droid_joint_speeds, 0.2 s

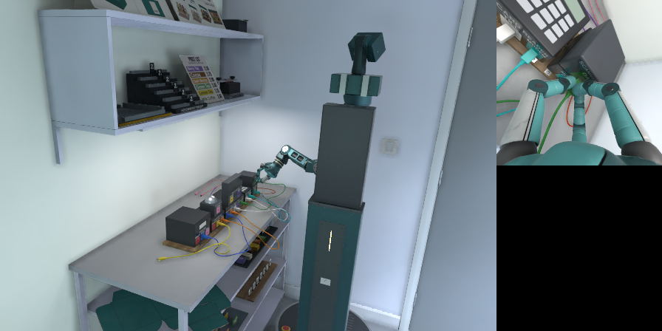R joints -62 20 81 42 -92 29, 223 516 961, 6 74 -67, 90 24 35, 6, tips 0 -15 151, -3 -2 141, -14 8 151. Torso joints 795. Base. Camera -1651 -214 1671, 88 37 -30, 40 -91 4

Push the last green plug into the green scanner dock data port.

[-0.01, 0.06, -0.09, 0.00, 0.02, -0.01, 0.97, 0.000, 0.000, 0.000, 0.000, 0.000, 0.000, -0.005, 0.000, 0.000, 0.000, 0.000, 0.000, 0.00]
